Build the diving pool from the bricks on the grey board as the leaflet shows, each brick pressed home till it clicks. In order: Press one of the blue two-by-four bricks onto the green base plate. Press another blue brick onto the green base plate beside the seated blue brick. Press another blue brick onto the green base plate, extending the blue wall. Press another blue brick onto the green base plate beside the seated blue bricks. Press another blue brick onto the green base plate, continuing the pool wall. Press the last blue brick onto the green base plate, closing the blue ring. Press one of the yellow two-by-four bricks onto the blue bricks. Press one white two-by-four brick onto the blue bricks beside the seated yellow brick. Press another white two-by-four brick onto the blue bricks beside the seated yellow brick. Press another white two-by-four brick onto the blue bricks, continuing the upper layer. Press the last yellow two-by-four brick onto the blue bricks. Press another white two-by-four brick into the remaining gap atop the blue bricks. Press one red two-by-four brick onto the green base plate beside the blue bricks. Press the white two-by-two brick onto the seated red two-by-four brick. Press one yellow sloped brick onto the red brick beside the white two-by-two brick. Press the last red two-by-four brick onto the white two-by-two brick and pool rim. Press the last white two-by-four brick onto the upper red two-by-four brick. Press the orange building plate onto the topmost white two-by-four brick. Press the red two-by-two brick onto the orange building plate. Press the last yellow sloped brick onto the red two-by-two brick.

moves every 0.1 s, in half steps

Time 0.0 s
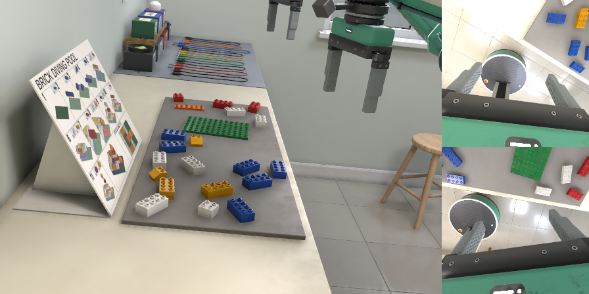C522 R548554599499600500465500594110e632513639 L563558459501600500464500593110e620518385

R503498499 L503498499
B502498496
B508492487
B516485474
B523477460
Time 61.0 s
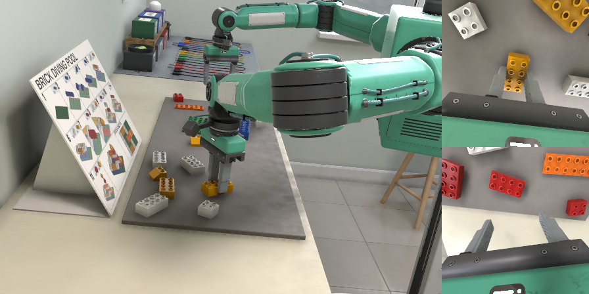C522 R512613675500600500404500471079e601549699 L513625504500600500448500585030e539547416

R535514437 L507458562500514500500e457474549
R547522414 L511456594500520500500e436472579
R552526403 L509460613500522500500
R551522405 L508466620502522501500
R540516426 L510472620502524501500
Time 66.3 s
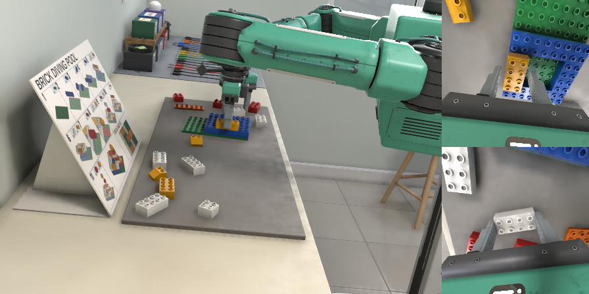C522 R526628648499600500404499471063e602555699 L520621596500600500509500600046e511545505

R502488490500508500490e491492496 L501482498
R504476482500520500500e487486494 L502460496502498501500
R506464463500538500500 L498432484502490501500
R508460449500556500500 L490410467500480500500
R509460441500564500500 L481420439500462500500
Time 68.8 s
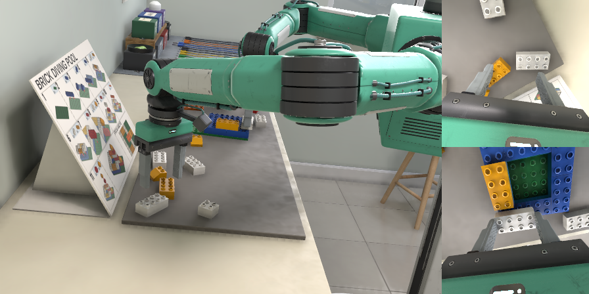C522 R533619598499600500510500600063e573551681 L483618483500600500433500425073e542542413

L488514458500472500500
L496504481500486500500
hold
hold
hold
hold
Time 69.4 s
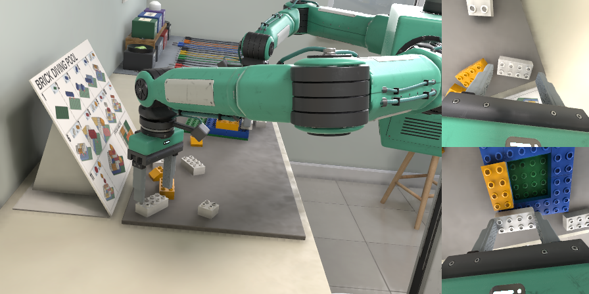C522 R533619598499600500510500600063e573551681 L481620477500600500444500417073e544544411

hold
R501500503 L502496505
R502500505
hold
L504498502
hold
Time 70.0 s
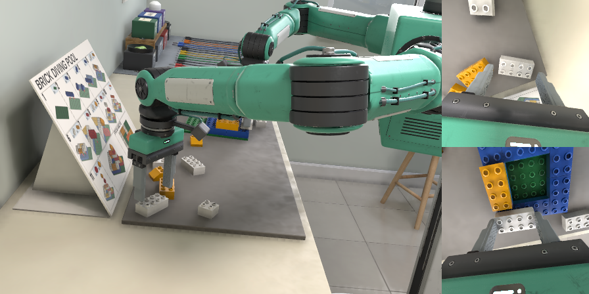C522 R533619598499600500510500600063e573551681 L481620478500600500444500417073e544544411

hold
R497500501
R491502500
R492504499500502500500
R498506499
R501504503
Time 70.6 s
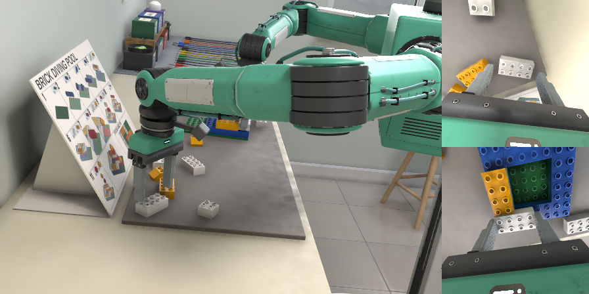C522 R531620598500600500510500599063e572552680 L481620478500600500444500417073e544544411

R503502508
R504508506 L501502503
R502514501 L499512502
R502526501 L499522502
R502540501 L500530500
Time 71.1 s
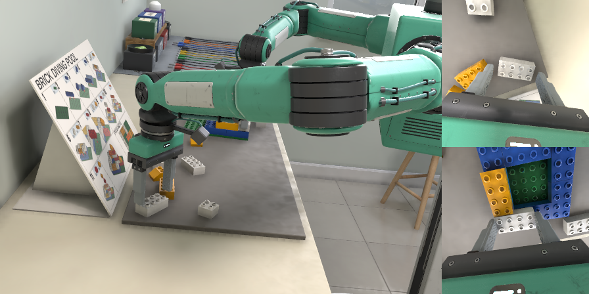C522 R531621598499600500510500599063e573553680 L481623478500600500444500417073e543544412

R502528501 L499526502
R504506502 L499518502
R504494502 L499508502
hold
R504494500
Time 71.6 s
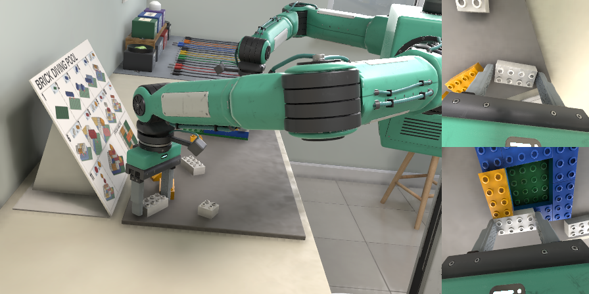C522 R531622598499600500510500599063e573553680 L480628478500600500444500417073e543546412

hold
L504498502
R502496501500500500516 L504498502500500500460
L502498501500500500460
R502498501 L502498501500500500460
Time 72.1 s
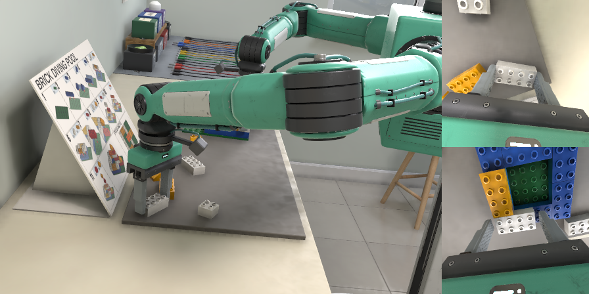C522 R531621598500600500510500599079e573553680 L481628478500600500444500417063e543546412

L502498501500500500490
L502498501499500502490
R501488503 L502486501499500502490e496492505
R501470503 L504466502e499486502
R507450510499488502500 L504434506e502478501
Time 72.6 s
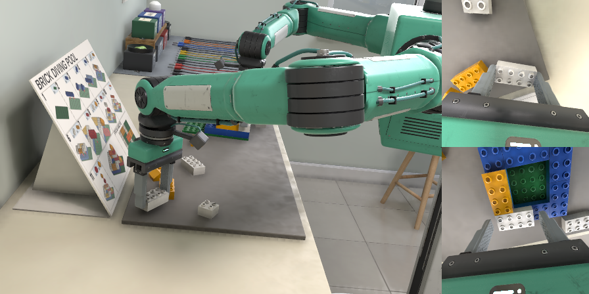C522 R531617599500600500509500600079e573551681 L481623478500600500444500417062e543544412

R513436521499470502500 L504404511
R517444531500454500500 L509394535498496499500
R520464538500442500468 L517404565498492499500
R521486542501438498500 L521426590500490500500
R520498544500438500500e536496527 L525444605501488498500e453464556
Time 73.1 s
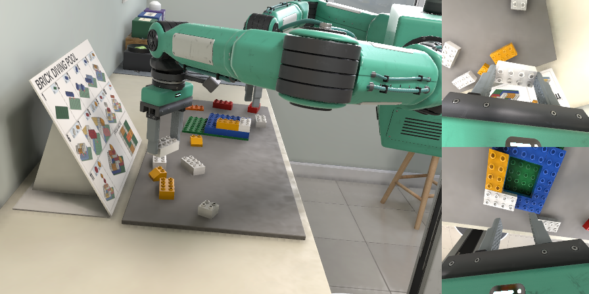C522 R536607608500600500462500593047e581546687 L484599494500600500449500414062e540537416

R521504542500438500500 L527456613500486500500e449460565
R523508541500436500500 L529466616500486500500
R523514541500436500500 L530476619500486500500
R522518540500436500500 L528482620500486500500
R521520542502438501500 L528488620502486501500e452478593
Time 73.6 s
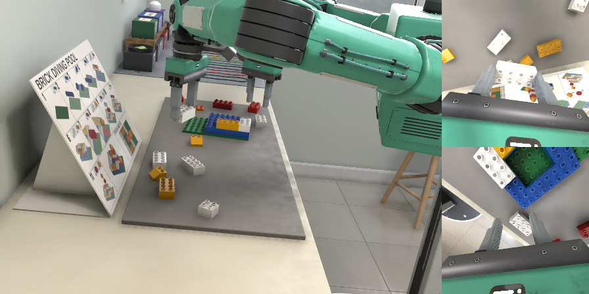C522 R541611619499600500416500555047e592548695 L491592526500600499461499408062e526528436

R522522540502438501500 L530492619502486501500e457478597
R522526538500438500500 L529494618502486501500e460486600
R520532539500438500500 L529498618500486500500e464490606
R517532531500448500500 L529506618500486500500e469492613
R511528520500466500500 L528510620502488501500
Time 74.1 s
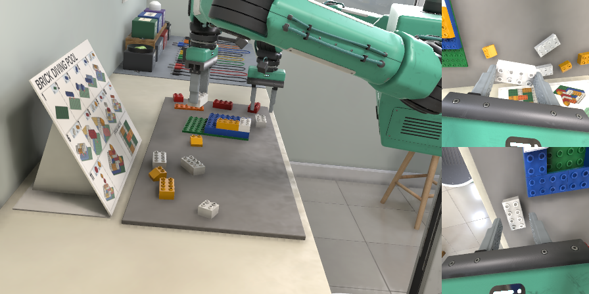C522 R546619629499600500400499505047e603551700 L499593559500600499474499403062e516524464

R507518510500482500500 L527514617502488501500
L528516615502486501500
R503500499 L528522613502486501500
L527532613502486501500
R501498498 L524546603502488501500
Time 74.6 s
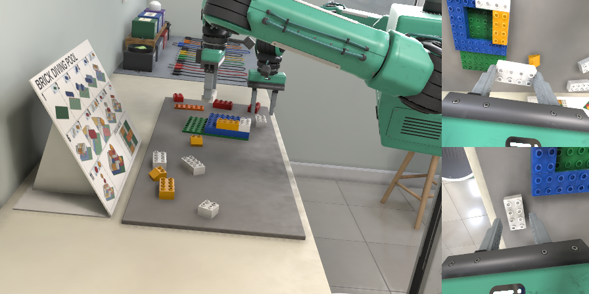C522 R546621630500600500400500501047e605552701 L506600591500600500487500401062e513527495

L521560590500490500500e508534600
L514562561502492501500
L508552526
L502534501
hold
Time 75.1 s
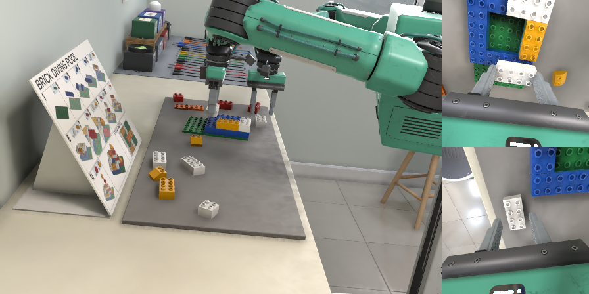C522 R546621630500600500400500501047e605552701 L509613602500600500491500400062e514534511

hold
L501498498
hold
hold
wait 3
R501498494 L501498494
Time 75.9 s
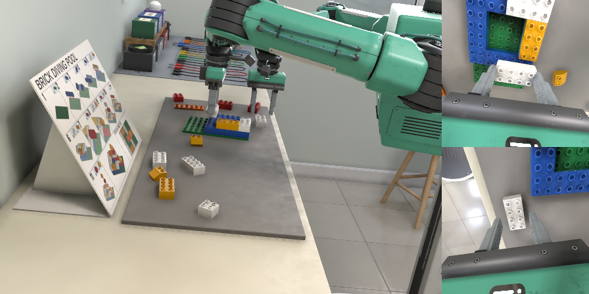C522 R546621630500600500400500501047e605552701 L509613602500600500491500400062e514534510

hold
hold
hold
L502516496
L502532495
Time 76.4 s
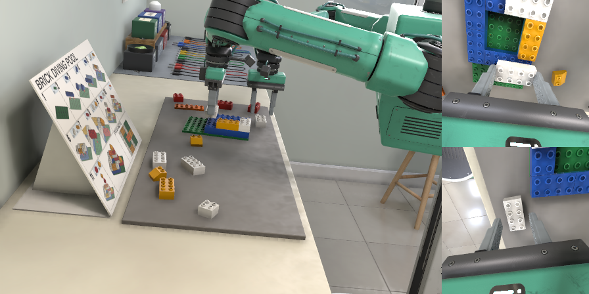C522 R546621630500600500400500501047e604552701 L508614601500600500491500400062e514535510

L504530495
L506516496
L506508496
L505506498
L502502501
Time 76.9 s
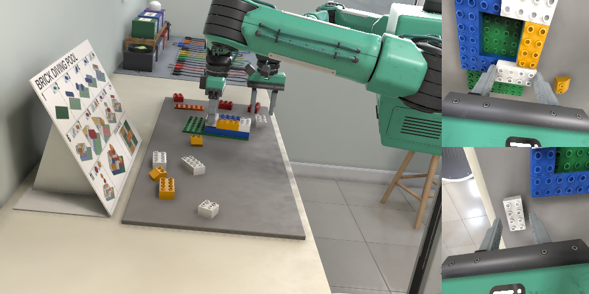C522 R546621629500600500400500501047e604552701 L509619601500600500491500400062e513538510

L503504503
R501506498 L502510501
R501516498 L502518496500500500500
R501526498 L502532496
R501530498 L502542496
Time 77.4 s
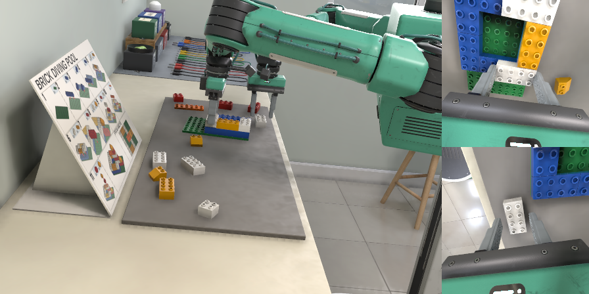C522 R546624629500600500400500501047e604554700 L509621601499600500491500400063e513539511

R498522499 L502520496
R498514499 L502502496
L502496496
hold
hold
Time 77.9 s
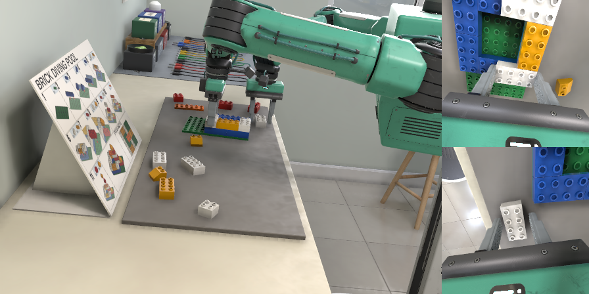C522 R546628630500600500400500501047e604555700 L509621601500600500491500400062e513539511

hold
hold
R501500498500500500460 L503496499500500500516
R501500498500500500460
R503498499502500501466
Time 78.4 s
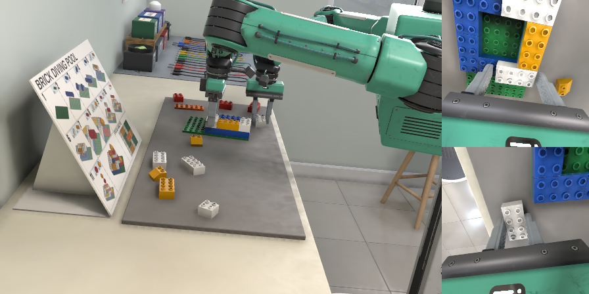C522 R546628630500600500400500501031e604555700 L509621601500600500491500400078e513539511

L502498496
R502496496 L502496496
R501482498 L501478498
R499464497e496482498 L500458496500502500500
R495436491e492468499 L496448479500508500500
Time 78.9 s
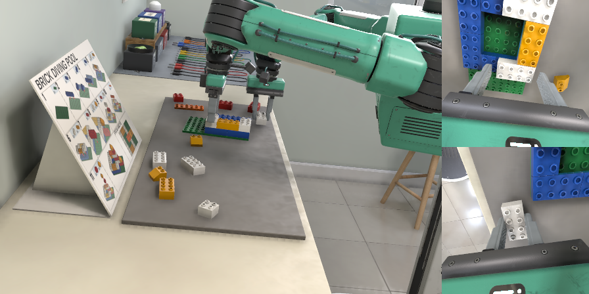C522 R546624630499600500400499501031e604553700 L509617601500600500491500400078e513536510

R487416479500502500500 L494450456500516500500
R469420458500508500500 L486466419500528500500
R451442439501512498500 L476484391501540498468
R448474435501512498500 L472498376501546498500
R456502446500510500500 L474504372500548500500
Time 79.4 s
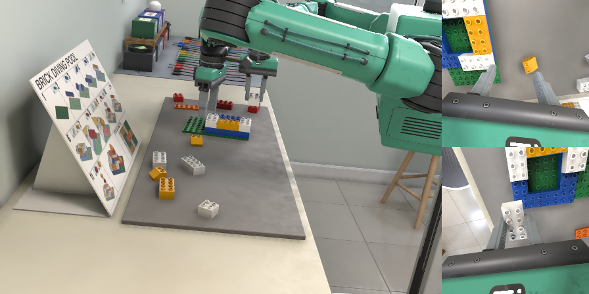C522 R536608618500600500400500508031e590546693 L504610578500600500462500407053e511532487

R478522471e464508477 L477506376498548499500e507502385
R495528491 L477510376498548499500e514506390
R503518499 L477512376500548500500e520510391
L474514377500548500500
L472516376498546499500
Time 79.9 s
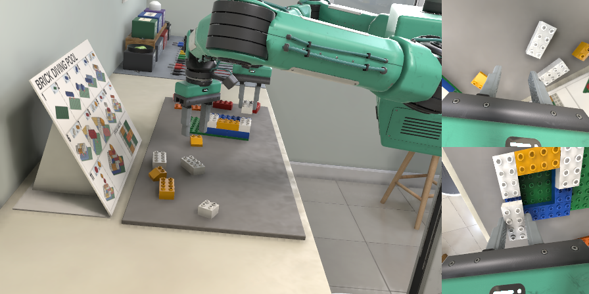C522 R533613614500600500401500510031e585548691 L497613545500600500425500433046e516534455

L475518375498546499500
L474516377500548500500
L476516378500548500500e546518411
L476518382500546500500e548512421
L477518389497544501500
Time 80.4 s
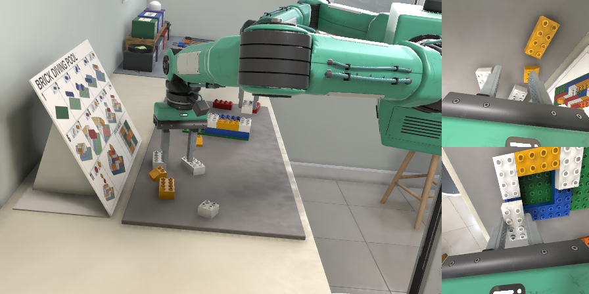C522 R533613614500600500401500510031e585548690 L489618511500600501404500471046e529539429

L481514415497534501500
L489508447500522500500
L497502477500510500500
L501498494
L502498501
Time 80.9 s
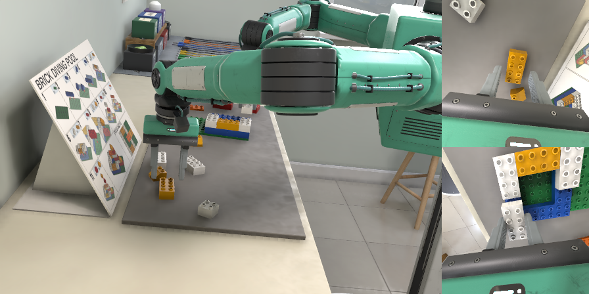C522 R533613614500600500401500510031e585548690 L486620497500600500401500489046e535541421

hold
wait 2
R504500502 L503498503
R503500503
L503498503
hold
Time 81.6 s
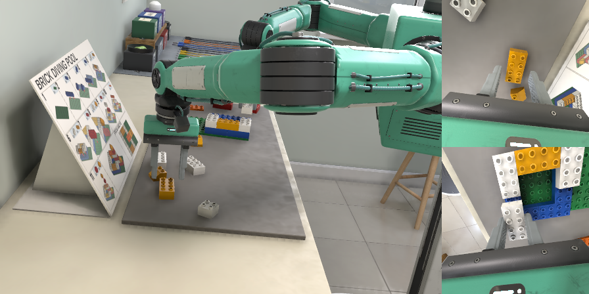C522 R533613614500600500401500510031e585548691 L486620498500600500401500489046e535541421

hold
hold
R504520502
R504538500
R503534497
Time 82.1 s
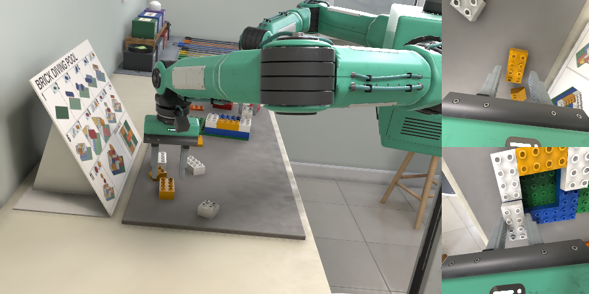C522 R534618614500600500401500510031e585551691 L486621498500600500401500489046e535541421

R502518496
R502508496
R501506498
R498504499
R497504501
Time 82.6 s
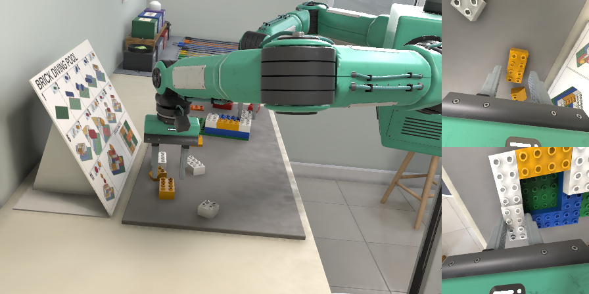C522 R533620614500600500401500510031e585552690 L486620498500600500401500489046e535541421

R498510499 L500508500
R502518501 L500516500
R502532501 L500526500
R502538501 L500530500
R502520501 L500524500
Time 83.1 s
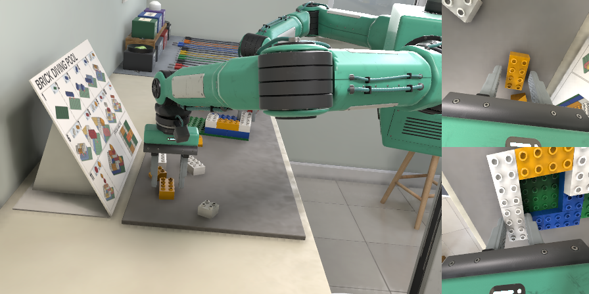C522 R533622614499600500401499510031e584553690 L486626498500600500401500489046e534543422

R502502501 L499514502
R502498501 L499504502
hold
R504496500
Re495492496
